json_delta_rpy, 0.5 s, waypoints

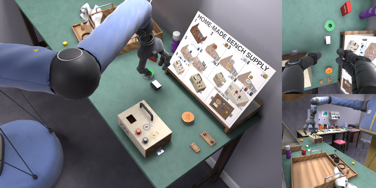R 857 -166 176, 22 3 -97, 93 30 22, 45, tips 0 -35 177, 15 33 178, -15 33 178. Base. Camera 608 -993 1159, 13 58 -80, 98 -22 0

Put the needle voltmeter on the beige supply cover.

{"arm": {"position": {"x": 11.4, "y": 28.2, "z": -85.0}, "rotation": {"roll": -0.7, "pitch": 10.0, "yaw": 5.6}, "index": {"index_x": 0.0, "index_y": 0.0, "index_z": -0.1}, "middle": {"middle_x": 0.0, "middle_y": 0.0, "middle_z": -0.1}}, "base": {"forward": -0.4, "left": 0.5, "turn_left": 0.0}}
